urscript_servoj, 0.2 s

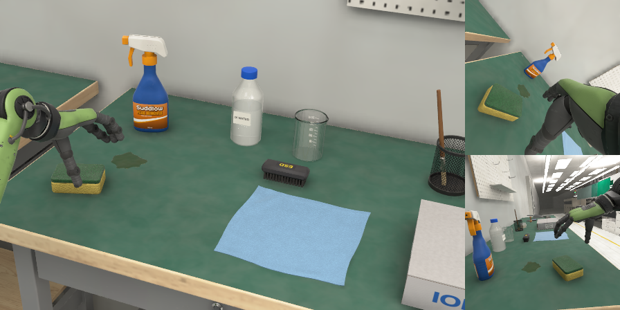R joints 4 22 120 -71 6, 528 -301 96, 27 -31 -91, 96 -1 29, 96, tips 15 -12 123, 21 106 124, 4 106 125, -13 107 122. Torso joints 792. Camera -331 -862 674, 83 28 -49, 34 -94 4
servoj([0.0685, 0.3883, 2.0920, -1.2397, 0.1119])
rq_move(0)
set_thumb([0.015, -0.012, 0.123])
set_index([0.021, 0.106, 0.124])
set_middle([0.004, 0.106, 0.125])
set_ring([-0.013, 0.107, 0.122])
set_torso([0.792])

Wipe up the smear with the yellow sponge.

servoj([0.2238, 0.2426, 2.0053, -1.4209, -0.0827])
